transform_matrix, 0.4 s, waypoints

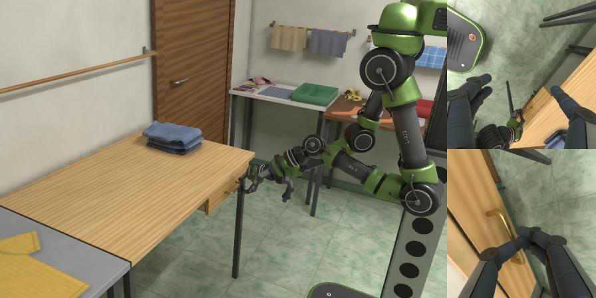R 607 -56 726, 56 0 -83, -80 25 -54, 0, tips 0 7 140, 12 3 145, -12 3 146. L 377 221 922, 29 0 -96, 86 44 26, 97, tips 0 58 146, 12 -57 147, -12 -57 147. Base. Camera -7 1398 1631, 40 -82 -41, -89 -46 5
right matrix: -0.206 -0.802 0.560 0.607 -0.969 0.249 0.000 -0.056 -0.139 -0.543 -0.828 0.726; gripper: 0.000; thumb: 0.000 0.007 0.140; index: 0.012 0.003 0.145; middle: -0.012 0.003 0.146
left matrix: -0.416 0.861 0.294 0.377 0.900 0.435 0.001 0.221 -0.127 0.265 -0.956 0.922; gripper: 0.097; thumb: 0.000 0.058 0.146; index: 0.012 -0.057 0.147; middle: -0.012 -0.057 0.147
base: 0.000 0.000 0.000

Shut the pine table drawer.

right matrix: -0.225 -0.818 0.530 0.543 -0.964 0.265 -0.001 -0.068 -0.140 -0.511 -0.848 0.747; gripper: 0.116; thumb: 0.000 -0.072 0.147; index: 0.012 0.070 0.148; middle: -0.012 0.067 0.149
left matrix: -0.416 0.860 0.295 0.376 0.900 0.435 0.002 0.221 -0.127 0.266 -0.955 0.923; gripper: 0.126; thumb: 0.000 0.075 0.145; index: 0.012 -0.073 0.147; middle: -0.012 -0.073 0.147
